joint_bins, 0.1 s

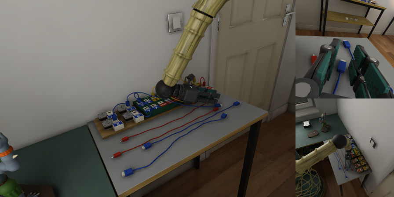R joints 112 1 21 93 -56 -100 -4, 636 -233 775, -48 -82 -31, -86 51 -1, 28. Torso joints 545. Base. Camera 181 390 1174, 76 -46 -46, -56 -82 -11

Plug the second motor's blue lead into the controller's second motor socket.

128 128 128 128 128 128 128 63 128 128 128 128
